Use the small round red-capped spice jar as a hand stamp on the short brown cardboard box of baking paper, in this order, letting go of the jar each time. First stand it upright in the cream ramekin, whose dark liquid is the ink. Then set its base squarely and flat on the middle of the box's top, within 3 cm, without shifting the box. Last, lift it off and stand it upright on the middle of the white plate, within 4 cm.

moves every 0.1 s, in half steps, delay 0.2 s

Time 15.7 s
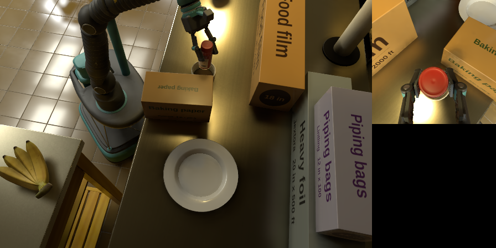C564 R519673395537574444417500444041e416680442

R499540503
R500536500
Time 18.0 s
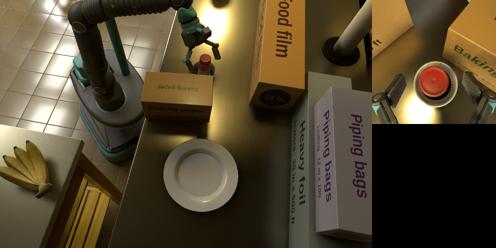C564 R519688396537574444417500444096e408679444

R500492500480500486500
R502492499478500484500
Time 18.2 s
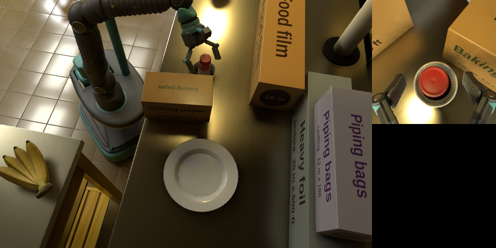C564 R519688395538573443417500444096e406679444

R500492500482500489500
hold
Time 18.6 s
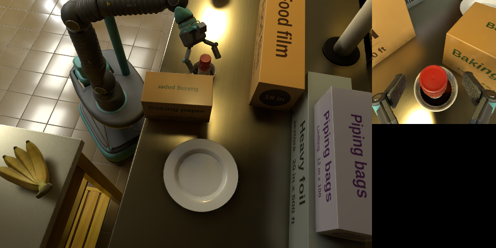C564 R519686395544561434417500444096e401679445

R500500500500500500460
R500500500500500500460
R500500500500500500460
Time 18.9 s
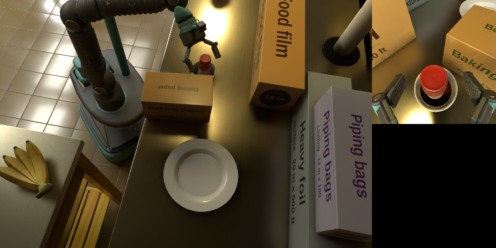C564 R519686395544560434417500444096e401679445

hold
R499500498500500500460
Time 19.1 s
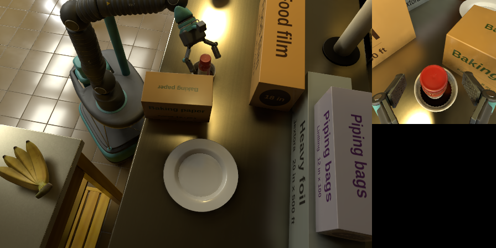C564 R519686395544560434417500444085e401679445

R499500498500500500463
hold
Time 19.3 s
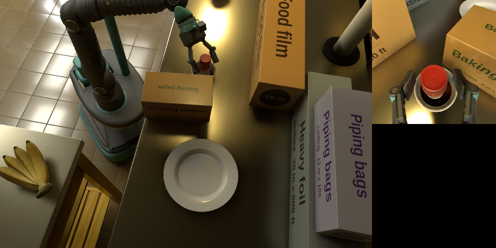C564 R519686395544560434417500444046e401679445

R500500500
R500496500
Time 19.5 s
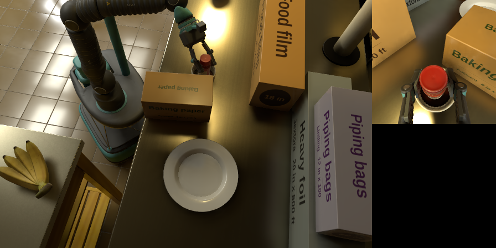C564 R519686395544560434417500444041e401679445

R500474500
R497446499
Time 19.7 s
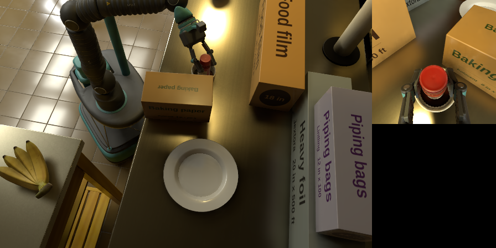C564 R519686395544560434417499444041e402679445

R495420497
R489404493499498498500
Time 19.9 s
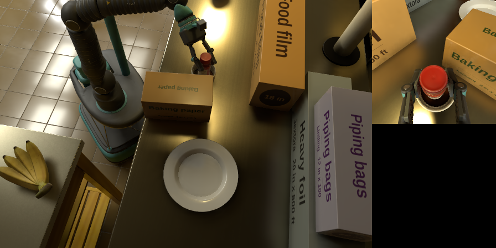C564 R519681395544561434417499444041e403679445

R475400481
R459402465500496500500
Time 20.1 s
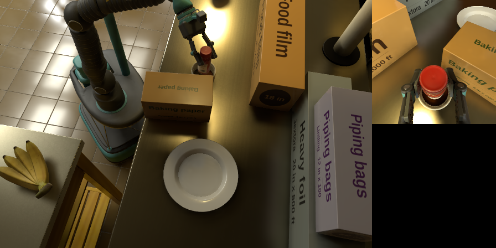C564 R518671395545561434417500444041e406679444

R449416448500494500500
R444432434
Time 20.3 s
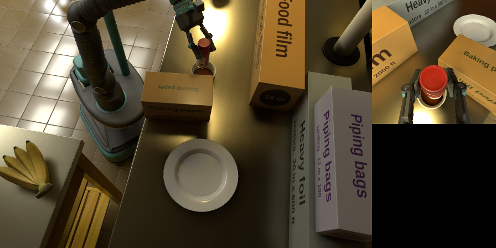C564 R514661391546561435418500443041e408679443

R446452427497496499500
R452474426498496501500
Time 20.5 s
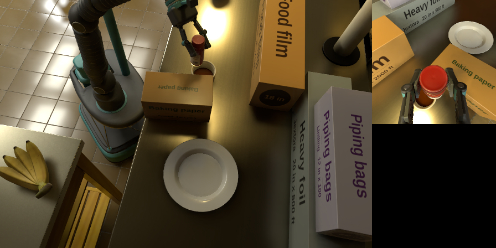C564 R508653385547561436419500441041e409679442

R457490430500496500500
R462502439
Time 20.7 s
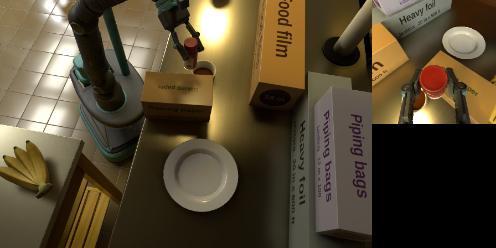C564 R503650377548560437420500439041e408679441

R471510451500498500500
R476512462
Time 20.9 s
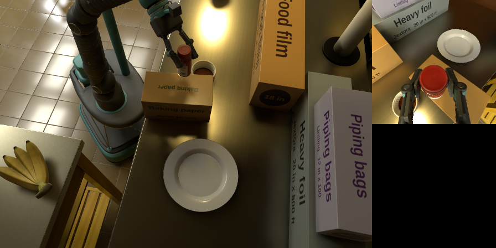C564 R499651370549561437421500438041e407679441

R487510479
R496504493
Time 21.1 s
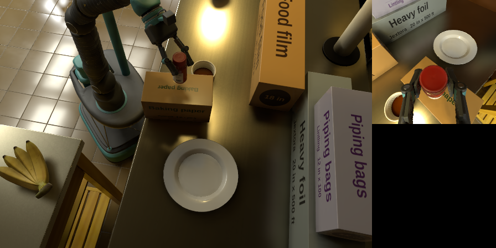C564 R497652366550561438422500438041e406679441

hold
hold
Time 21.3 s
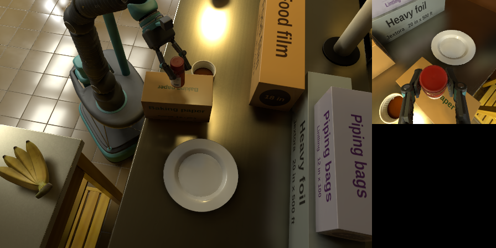C564 R496652365549561438422500438041e405679441

R500512500
R500526500
